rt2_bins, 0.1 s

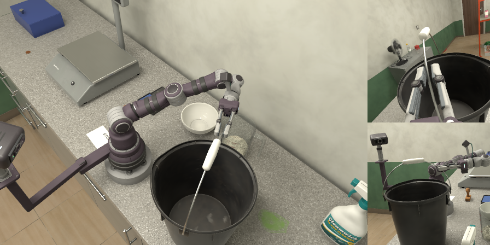R 288 141 1256, 51 -86 -3, -86 -51 -1, 10. Camera 606 -292 1891, -48 45 -75, 67 74 1

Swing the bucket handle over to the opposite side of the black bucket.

0 128 127 129 141 133 132 227
